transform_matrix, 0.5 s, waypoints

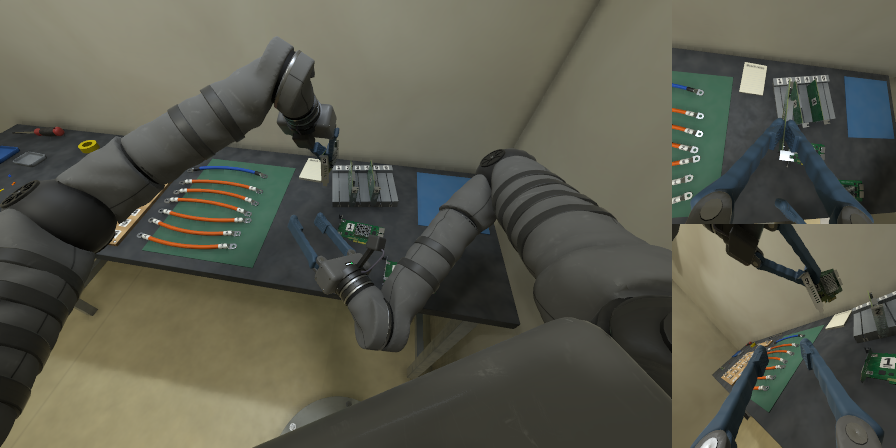R 460 -90 134, 97 23 1, 21 -88 -43, 51. L 600 -176 198, 39 -35 -85, -58 -81 7, 0. Camera 93 -25 572, 61 -21 -77, -33 -94 0
right matrix: 0.088 0.208 0.974 0.460 -0.421 -0.879 0.225 -0.090 0.903 -0.430 0.010 0.134; gripper: 0.051
left matrix: 0.718 -0.580 0.386 0.600 -0.468 -0.812 -0.349 -0.176 0.516 0.070 -0.854 0.198; gripper: 0.000

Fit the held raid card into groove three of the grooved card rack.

right matrix: 0.086 0.208 0.974 0.460 -0.421 -0.879 0.225 -0.090 0.903 -0.429 0.012 0.134
left matrix: 0.694 -0.325 0.643 0.602 -0.276 -0.944 -0.179 -0.286 0.665 -0.053 -0.745 0.182
